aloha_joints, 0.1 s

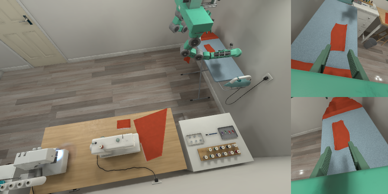R joints 16 -20 81 44 120 -150 155, 449 -170 280, -4 82 -58, 100 4 -1, 50. L joints 19 -27 83 50 119 -149 155, 436 187 280, 3 -82 -57, -100 -4 1, 50. Torso joints 392. Base. Camera -605 -1258 1377, 3 47 -88, 99 -14 -4
[0.335, -0.469, 1.446, 0.872, 2.080, -2.596, 2.710, 0.48, 0.279, -0.353, 1.416, 0.776, 2.095, -2.626, 2.706, 0.48, 0.392, 0.000, 0.000, 0.000]

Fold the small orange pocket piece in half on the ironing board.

[0.339, -0.462, 1.457, 0.859, 2.092, -2.607, 2.722, 0.86, 0.284, -0.346, 1.428, 0.760, 2.109, -2.641, 2.719, 0.87, 0.393, 0.000, 0.000, 0.000]
